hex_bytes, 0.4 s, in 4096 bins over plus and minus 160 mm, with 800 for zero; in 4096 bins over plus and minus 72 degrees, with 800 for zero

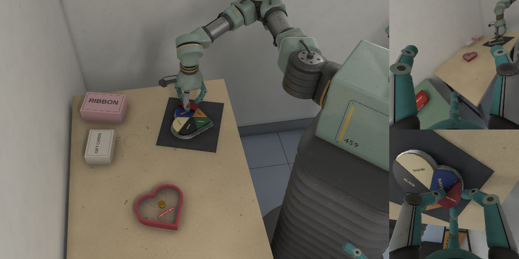R -34 1095 1016, -2 100 -3, 20 3 98, 35, tips 0 -28 146, 21 12 146, -22 11 146. L 260 854 303, -84 7 54, 53 -12 84, 142, tips 0 82 147, 71 -41 147, -71 -41 147. Base. Camera 1139, -1 77 63, 100 1 0

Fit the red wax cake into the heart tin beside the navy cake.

8037FC8037FC7FC7FCB4F80076E82585784D816798867823800800800800800800000800800800800800800800800800800800800
